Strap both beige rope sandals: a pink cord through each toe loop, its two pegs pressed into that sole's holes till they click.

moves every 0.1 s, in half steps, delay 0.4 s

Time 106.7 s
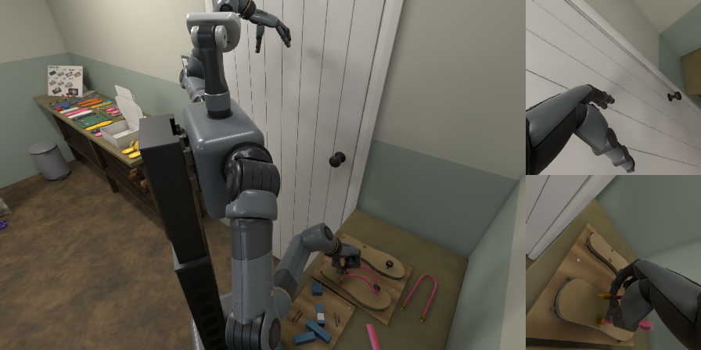C536 R569700386522590463588498547000t517536608i525554609m506545566r487542558e492643315 L510549529518594527402518503096t517513622i529394623m506393625r482393621e426578534

Rt501504499i500496498
Rm500500502r500500501
R500500500r500500502
Rm500499503r500499503
R503504500498500499500
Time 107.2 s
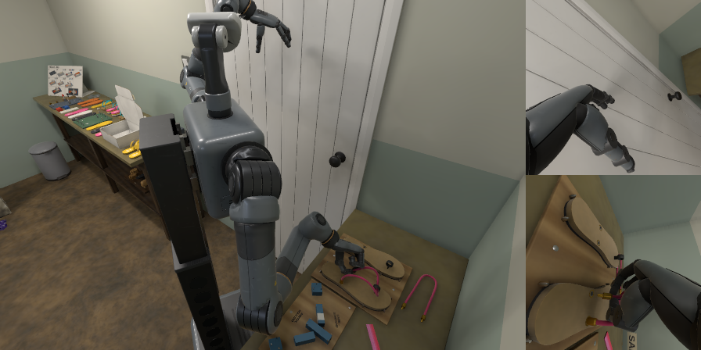C536 R573700383519577439597495524000t517536608i525554609m506545563r486542557e495652329 L510549529518594527402518503096t517513622i529394623m506393625r482393621e426578534

R506508499495500497500
R506510499495500497500m500500501
R503510500495500497500
R499508502
R499508502
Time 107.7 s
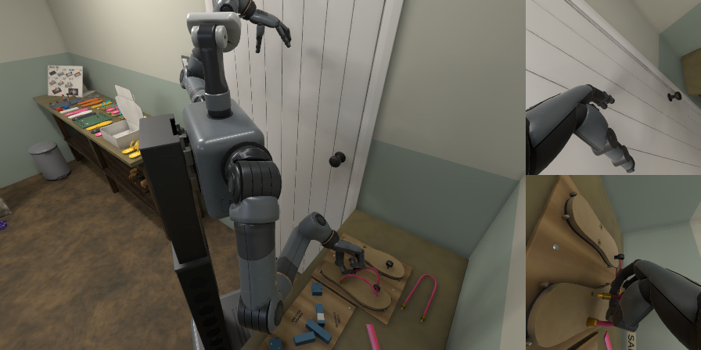C536 R573701382521575438597494524000t517536608i525554610m506544567r487541560e496652329 L510549529518594527402518503096t517513622i529394623m506393625r482393621e426578534

R498506503
R495504504
R496504502
hold
hold
